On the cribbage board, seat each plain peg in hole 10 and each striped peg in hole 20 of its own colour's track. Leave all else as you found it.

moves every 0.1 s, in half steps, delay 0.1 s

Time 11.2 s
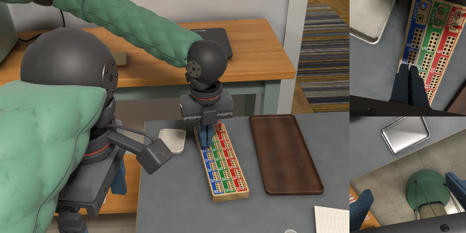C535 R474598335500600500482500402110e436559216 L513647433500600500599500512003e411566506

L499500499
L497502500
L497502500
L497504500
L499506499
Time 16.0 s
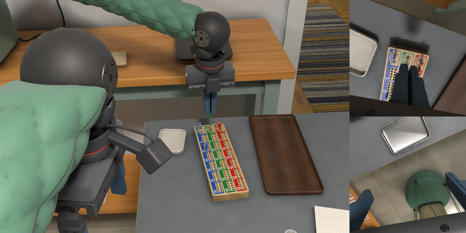C535 R474598335500600500482500402110e436559216 L516640455500600500599500512003e405559512

L507498428
L507508422e542532463
L506516429
L504522449
L500528465
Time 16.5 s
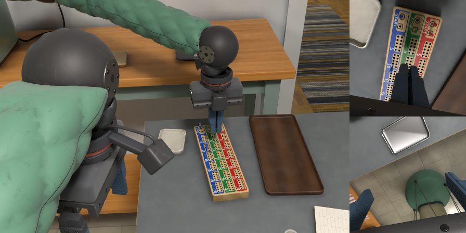C535 R475598335500600500482500402110e436559216 L519642438499600500599501512003e412564506

L498520485
L497512494
hold
hold
L499496499
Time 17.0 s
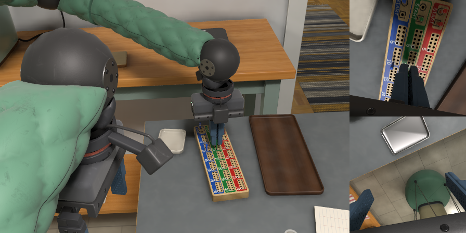C535 R474598335500600500482500402110e436559216 L519647435499600500599501512003e414568503

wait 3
L499498501
L499500501
L499502499
L497504497
L497506497
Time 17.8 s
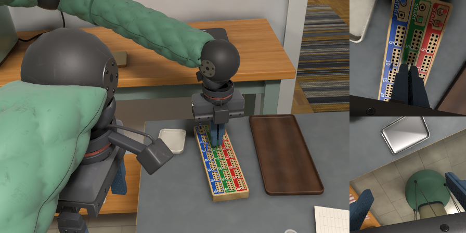C535 R474598335500600500482500402110e436559216 L519648435499600500599501512003e414568503

L497510497
L497510497
L497506497
hold
hold
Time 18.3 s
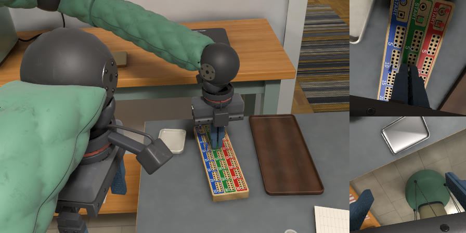C535 R474598335500600500482500402110e436559216 L519649435500600500599500512003e414569503

L497504497500500500511
hold
hold
L499500499
L497482503
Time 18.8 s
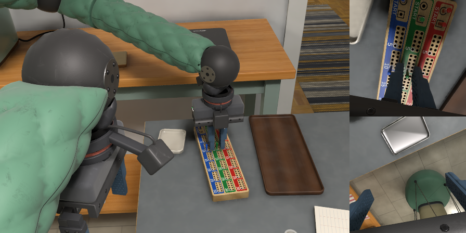C535 R475598335500600500482500402110e436559216 L519651435500600500599500512014e414569502

L496460507
L498452520
L504462539
L511480559
L516498572
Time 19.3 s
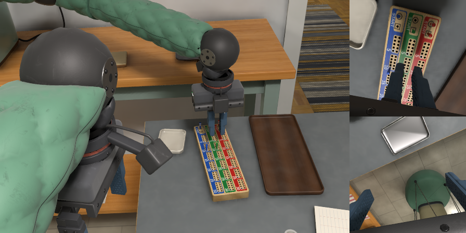C535 R474598335500600500482500402110e436559216 L520643441500600500599500512014e413565505

L516506569e501494501
L510506548
L504502525
L500500508
hold
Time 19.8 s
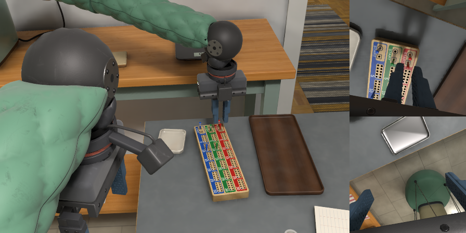C535 R475598335500600500482500402110e436559216 L523645454500600500599501512014e410563508

hold
hold
L496506499
L496512499
L497516497
L499512499
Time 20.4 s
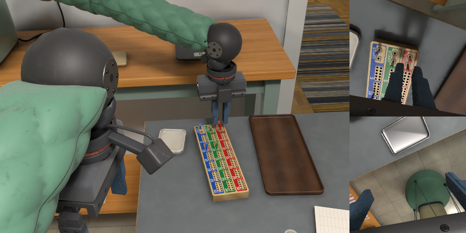C535 R474598335500600500482500402110e436559216 L523647454500600500599500512014e410563507

L499508499
L499502499
hold
hold
L497496500500500500486
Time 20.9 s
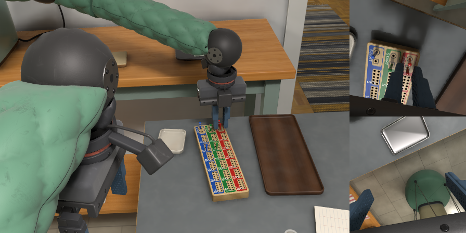C535 R474598335500600500482500402110e436559216 L523649454500600500599500512014e411564507

hold
hold
hold
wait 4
L497486497
L497474497
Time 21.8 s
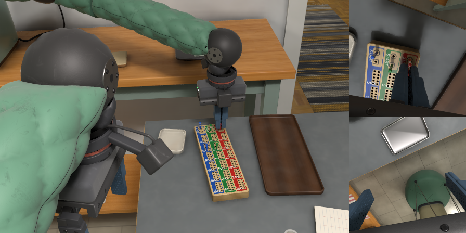C535 R474598335500600500482500402110e436559216 L523649454499600500599501512003e411564507

L499466499
L498466496
L500476476
L502492453
L506502429
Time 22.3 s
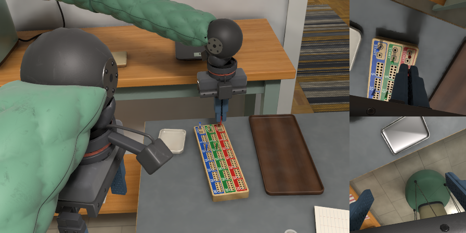C535 R474598335500600500482500402110e436559216 L523643452500600500599500512003e411563507

L507508419
L504510430
L501510455
L499506480
L498504493
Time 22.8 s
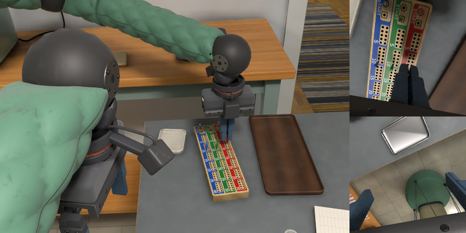C535 R475598335500600500482500402110e437559216 L525646436499600500599501512003e417569501

hold
hold
hold
L499498499
L499500499
L499500499e514504488
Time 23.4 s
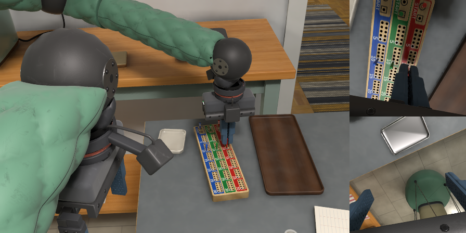C535 R474598335500600500482500402110e436559216 L525647435499600500599501512003e418570500

L497502497
hold
hold
hold
L499500499
L499504499
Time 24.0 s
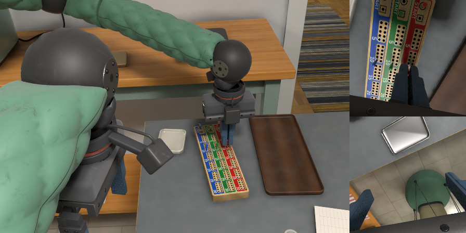C535 R474598335500600500482500402110e436559216 L525648435500600500599500512003e418569500

L499508499
L499510499
L499506499
hold
hold
